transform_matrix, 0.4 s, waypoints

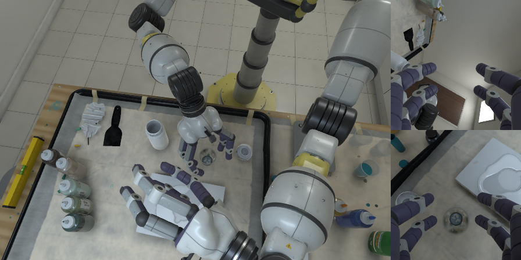R 751 209 96, 19 48 -86, 93 -37 0, 98, tips 29 -62 235, 29 62 234, -29 60 234, -29 -60 233. L 968 168 402, 1 -99 -15, 47 -13 87, 90, tips 29 58 235, 29 -57 234, -29 -58 235, -29 57 234. Camera 984 334 991, -30 -25 -92, -62 78 -1
right matrix: 0.315 0.931 0.186 0.751 0.799 -0.366 0.478 0.209 0.513 -0.001 -0.859 0.096; gripper: 0.098; thumb: 0.029 -0.062 0.235; index: 0.029 0.062 0.234; middle: -0.029 0.060 0.234; ring: -0.029 -0.060 0.233
left matrix: 0.883 0.469 0.006 0.968 0.076 -0.131 -0.988 0.168 -0.463 0.874 -0.151 0.402; gripper: 0.090; thumb: 0.029 0.058 0.235; index: 0.029 -0.057 0.234; middle: -0.029 -0.058 0.235; ring: -0.029 0.057 0.234

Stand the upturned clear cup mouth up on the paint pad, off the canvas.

right matrix: 0.314 0.931 0.185 0.746 0.800 -0.365 0.477 0.194 0.512 -0.001 -0.859 0.170; gripper: 0.100; middle: -0.029 0.063 0.234; ring: -0.029 -0.063 0.234
left matrix: 0.883 0.469 0.006 0.968 0.077 -0.131 -0.988 0.168 -0.462 0.874 -0.152 0.402; index: 0.029 -0.058 0.234; middle: -0.029 -0.057 0.235; ring: -0.029 0.058 0.235
